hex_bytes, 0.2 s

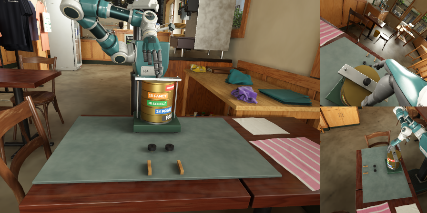R -6 135 885, 11 99 2, 12 1 -99, 96, tips 15 -11 123, 23 105 124, 6 105 125, -10 40 66, -21 39 60. Base. Camera 412, 2 33 95, 100 -6 0

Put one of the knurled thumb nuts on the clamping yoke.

82F8757478247E26FB30E8008747F7800789802800789800800800800800800800800800800
